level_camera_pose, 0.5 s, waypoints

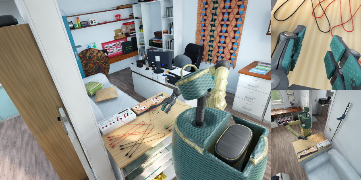R 178 985 1288, -65 62 -43, -55 -1 83, 44. Base. Camera 1954, -6 48 88, 99 13 0
R544746572435562457445499583044 B500500500

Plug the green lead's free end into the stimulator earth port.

R545768553426532441438499578044
